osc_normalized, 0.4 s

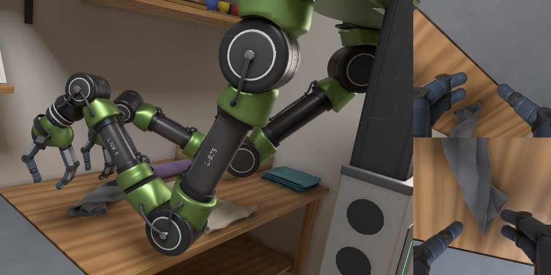R 637 170 134, 13 2 -99, -97 -23 -13, 48, tips 0 -33 146, 12 32 147, -12 32 147. L 504 380 189, 7 0 -100, 76 65 5, 39, tips 0 28 145, 12 -28 146, -12 -28 146. Base. Camera -285 772 533, 63 -74 -23, -74 -66 13

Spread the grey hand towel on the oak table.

[0.003, 0.299, -0.273, 0.046, 0.017, 0.065, 0.22, 0.000, 0.000, 0.000, 0.000, 0.008, 0.000, 0.000, 0.007, 0.000, -0.059, 0.068, 0.010, -0.003, 0.000, 0.017, 0.38, 0.000, 0.000, 0.000, 0.000, 0.000, 0.000, 0.000, 0.000, 0.000, 0.000, 0.000, 0.000]
